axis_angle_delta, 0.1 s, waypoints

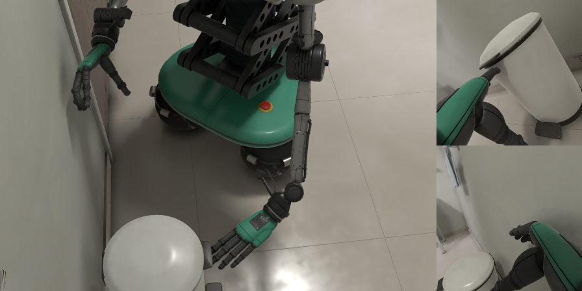R 529 -73 601, 40 71 -59, 91 -24 33, 96, tips 15 -12 123, 21 106 124, 4 106 125, -13 107 122, -28 104 102. L 554 330 269, 36 -12 -92, -87 30 -39, 96, tips 15 12 123, 27 -143 98, 4 -152 103, -17 -136 107, -33 -115 95. Camera 1075 624 1559, -49 -33 -81, -55 83 0

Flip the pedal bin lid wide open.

right position: 0.0 0.0 0.0; rotation: -0.29 0.00 -0.96 0.1
left position: 0.2 0.0 3.9; rotation: -0.99 -0.12 -0.04 0.5; thumb: 0.0 0.0 0.0; index: 0.0 0.0 0.0; ring: 0.0 0.0 0.0; little: 0.0 0.0 -0.1
